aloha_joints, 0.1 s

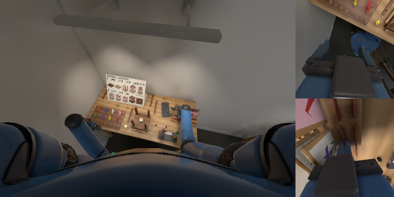R joints 13 7 71 0 -70 90, 481 -308 36, 13 -3 -99, -97 22 -14, 3. L joints 40 -13 131 0 -112 -40, 292 396 254, 9 8 -99, 0 -100 -8, 94. Torso joints 839. Base. Camera 100 0 965, 54 0 -84, 0 -100 0
[0.702, -0.221, 2.295, -0.003, -1.957, -0.705, 1.00, 0.226, 0.115, 1.242, -0.004, -1.221, 1.570, 0.03, 0.839, 0.000, 0.000, 0.000]

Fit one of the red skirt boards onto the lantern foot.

[0.702, -0.221, 2.294, -0.003, -1.957, -0.705, 1.00, 0.225, 0.128, 1.235, -0.005, -1.248, 1.572, 0.00, 0.840, 0.000, 0.000, 0.000]
